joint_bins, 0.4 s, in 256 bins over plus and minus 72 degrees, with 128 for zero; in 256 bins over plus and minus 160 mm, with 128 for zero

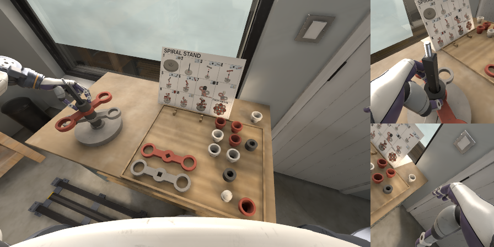R joints -48 68 96 130 95 -99 19, 303 -450 349, 0 0 -100, 100 0 0, 96, tips 15 -12 123, 21 106 124, 4 106 125, -13 107 122, -28 104 102. L joints 75 64 -75 55 130 -82 -42, 560 440 173, -31 -39 -87, -78 62 -1, 40, tips 15 -19 124, 24 -74 125, 5 -73 125, -10 -43 56, -22 -42 51. Torso joints 689. Base. Head 0 52. Camera 125 0 594, 62 0 -79, 0 -100 0

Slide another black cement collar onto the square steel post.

128 128 128 128 128 128 128 255 128 128 128 128 128 128 128 128 128 128 128 128 128 128 128 128 128 128 128 128 128 128 117 126 159 137 130 111 131 128 112 132 128 128 128 128 128 128 128 128 128 128 128 128
